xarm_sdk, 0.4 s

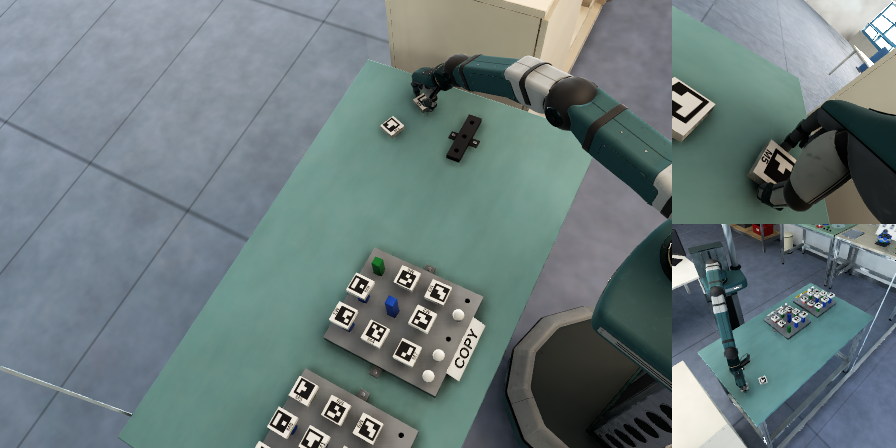R 821 -101 15, 1 4 -100, 98 -20 1, 27, tips 15 17 124, 15 73 125, 7 44 64. Base. Camera 101 644 1322, 42 -22 -88, -68 -72 -15
arm.set_servo_cartesian([821.4, -100.8, 14.5, 179.7, -2.1, 78.4])
arm.set_gripper_position(238)
arm.move_thumb(14.8, 16.5, 124.1)
arm.move_index(15.4, 72.7, 125.4)
arm.move_middle(6.7, 44.1, 63.9)
base.move(0.0, 0.0, 0.0)

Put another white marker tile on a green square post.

arm.set_servo_cartesian([821.5, -99.1, 23.7, 179.9, 1.9, 84.5])
arm.set_gripper_position(106)
arm.move_thumb(14.8, 26.5, 123.1)
arm.move_index(16.5, 63.0, 123.7)
arm.move_middle(6.7, 44.5, 62.4)
